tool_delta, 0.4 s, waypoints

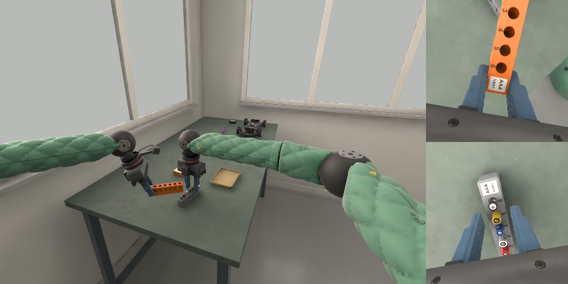R -86 493 698, 0 100 0, 85 0 -52, 34. L -227 443 605, 33 94 8, 22 0 -97, 23. Camera 541, 0 38 92, 100 0 0

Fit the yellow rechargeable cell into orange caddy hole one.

R500499499500500500466 L500500500500500500477
